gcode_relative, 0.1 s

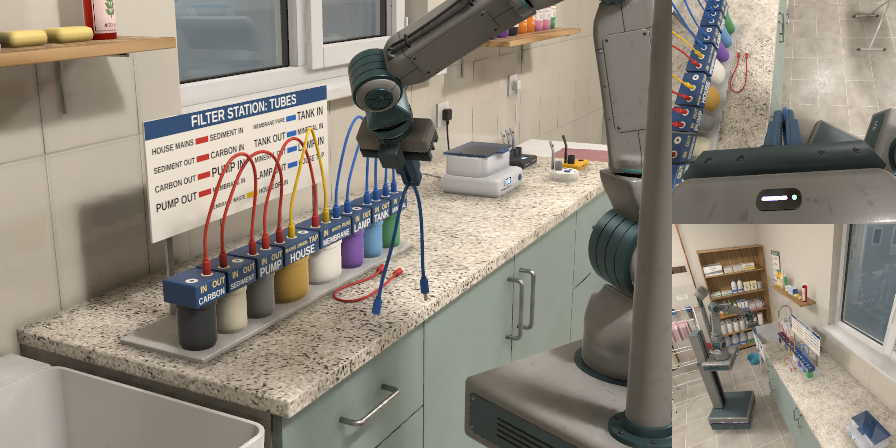R 431 101 1213, 34 -56 -75, -85 -52 0, 5. Base. Camera -683 985 1523, 80 -53 -26, -56 -83 -2

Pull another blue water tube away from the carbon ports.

G91 G1 X0.0 Y0.0 Z0.0 A0.0 B0.0 C0.0 S0.0
M100 (base) 4.6 0.0 -0.3
